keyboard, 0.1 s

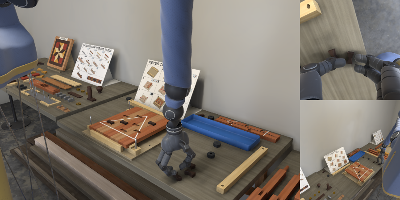R 93 683 946, 7 100 2, -91 8 -40, 22, tips 0 -23 159, 15 21 160, -15 21 161. Base. Camera 724, -1 37 93, 100 2 0

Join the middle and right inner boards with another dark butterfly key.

> a2 f7 e2 j2
